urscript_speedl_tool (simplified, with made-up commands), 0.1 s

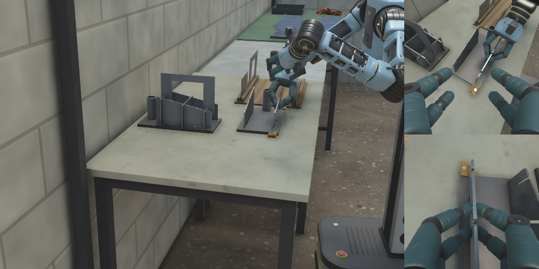R 278 527 1749, -29 80 -52, -95 -18 25, 0, tips 19 -3 129, 19 10 130, -19 9 129, -19 -5 128. L 251 369 1572, -21 64 74, 96 0 27, 50, tips 18 33 131, 19 -33 131, -19 -33 131, -19 33 131. Base. Camera 597, 0 35 94, 100 -1 0

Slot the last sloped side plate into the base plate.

right: speedl(in_tool([-0.009, 0.000, 0.008, 0.00, 0.00, 0.00]), a=5)
right: rq_move(255)
right: set_thumb([0.000, -0.009, 0.009])
right: set_index([0.000, 0.000, 0.000])
right: set_middle([0.000, 0.000, 0.000])
right: set_ring([0.000, 0.000, 0.000])
left: speedl(in_tool([0.000, 0.000, 0.000, 0.00, 0.00, 0.00]), a=5)
left: rq_move(140)
left: set_thumb([0.000, 0.000, 0.000])
left: set_index([0.000, 0.000, 0.000])
left: set_middle([0.000, 0.000, 0.000])
left: set_ring([0.000, 0.000, 0.000])
set_base([0.000, 0.000, 0.00])
